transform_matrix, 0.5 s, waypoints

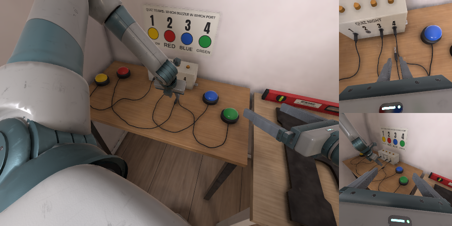R 537 26 281, 49 78 -39, 81 -57 -12, 128. L 585 410 72, 44 17 -88, 35 -94 0, 28. Base. Camera 114 51 641, 49 41 -77, 64 -77 0
right matrix: 0.320 0.814 0.486 0.537 0.258 -0.568 0.782 0.026 0.912 -0.125 -0.391 0.281; gripper: 0.128
left matrix: 0.824 0.353 0.443 0.585 0.310 -0.935 0.170 0.410 0.474 -0.003 -0.880 0.072; gripper: 0.028
base: 0.000 0.000 0.000

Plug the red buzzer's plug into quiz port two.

right matrix: 0.320 0.814 0.486 0.537 0.260 -0.568 0.781 0.026 0.911 -0.124 -0.393 0.281
left matrix: 0.826 0.353 0.440 0.608 0.311 -0.936 0.167 0.435 0.471 -0.001 -0.882 0.033; gripper: 0.022
